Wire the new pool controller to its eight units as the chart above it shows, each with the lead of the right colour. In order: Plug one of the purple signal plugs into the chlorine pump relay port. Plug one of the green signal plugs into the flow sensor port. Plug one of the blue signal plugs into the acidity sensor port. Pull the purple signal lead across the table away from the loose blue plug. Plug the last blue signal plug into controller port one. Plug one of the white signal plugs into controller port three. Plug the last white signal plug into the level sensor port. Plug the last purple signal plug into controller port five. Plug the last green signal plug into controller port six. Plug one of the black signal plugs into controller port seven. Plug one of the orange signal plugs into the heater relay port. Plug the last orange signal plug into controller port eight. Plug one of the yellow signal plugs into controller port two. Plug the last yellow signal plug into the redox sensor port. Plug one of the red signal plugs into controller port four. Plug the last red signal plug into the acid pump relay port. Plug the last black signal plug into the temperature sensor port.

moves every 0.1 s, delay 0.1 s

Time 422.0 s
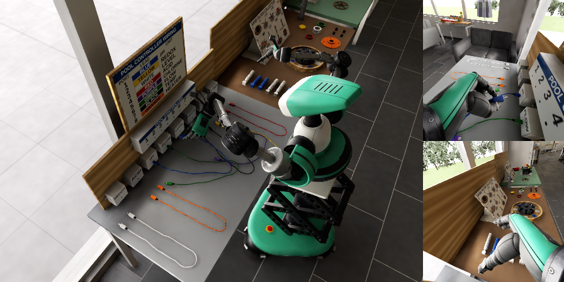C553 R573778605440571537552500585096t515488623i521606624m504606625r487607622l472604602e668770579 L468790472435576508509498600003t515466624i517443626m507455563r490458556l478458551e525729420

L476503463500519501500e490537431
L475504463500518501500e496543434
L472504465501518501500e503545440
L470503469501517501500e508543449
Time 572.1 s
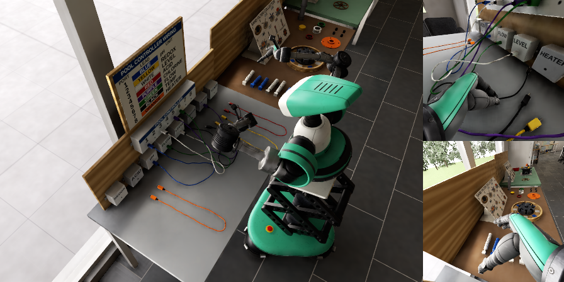C553 R573778605440571537553500585096t515488623i521606624m504606625r487607622l472604602e668770579 L508838513458579545571498571000t516458626i517447626m506456574r490459566l479461559e515759445

L515500485500499500500t499500499i500503499l500500498
L515499485500499500500t500501499i501502500m500500499r500500499
L515499485500498500500m500500501r500500502l500500501
L514499484t500496498i501505499r500500502
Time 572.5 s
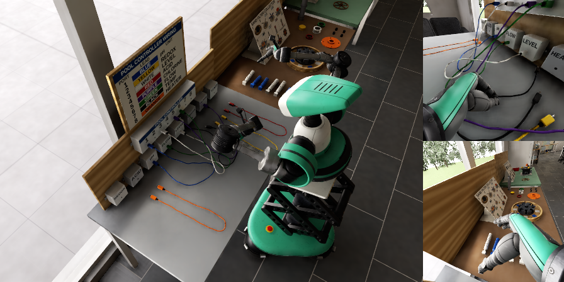C553 R573778605440571537553500585096t515488623i521606624m504606625r487607622l472604602e668770579 L515837505456579544569498572000t515459625i517446626m506456572r490460563l479461557e514759443

L514500484499499500500r500500501
L514500485499499500500i500504499m500500499r500500499l500499499
L512500488500499500500t500495498m500500498r500500498e502496502
L508500491500499500500l500499498e503493503
